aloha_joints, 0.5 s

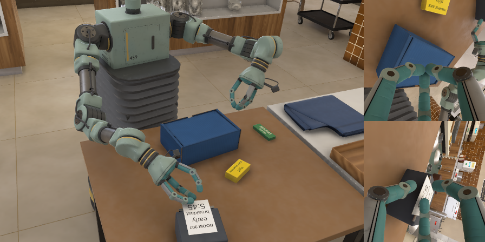R joints 56 20 -25 61 70 -53 17, 808 -198 87, 81 43 -40, 53 -22 82, 30, tips 0 -23 147, 20 11 147, -20 11 146. L joints 78 36 -53 83 -117 105 -19, 592 132 170, 12 -59 -80, 83 -38 41, 2, tips 0 10 144, 7 -4 144, -8 -4 143. Torso joints 264. Base. Camera 1371 -630 815, -69 46 -56, 53 84 4
[1.359, 0.624, -0.931, 1.447, -2.035, 1.832, -0.334, 0.02, 0.000, 0.010, 0.144, 0.007, -0.004, 0.144, -0.008, -0.004, 0.143, 0.977, 0.356, -0.430, 1.058, 1.230, -0.933, 0.294, 0.21, 0.000, -0.023, 0.147, 0.020, 0.011, 0.147, -0.020, 0.011, 0.146, 0.264, 0.000, 0.000, 0.000]

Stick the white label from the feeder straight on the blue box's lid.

[1.359, 0.624, -0.931, 1.446, -2.035, 1.832, -0.335, 0.08, 0.000, 0.013, 0.146, 0.012, -0.007, 0.147, -0.013, -0.007, 0.146, 1.038, 0.327, -0.421, 0.904, 1.289, -0.902, 0.161, 0.21, 0.000, -0.023, 0.147, 0.020, 0.011, 0.146, -0.020, 0.012, 0.146, 0.264, 0.000, 0.000, 0.000]
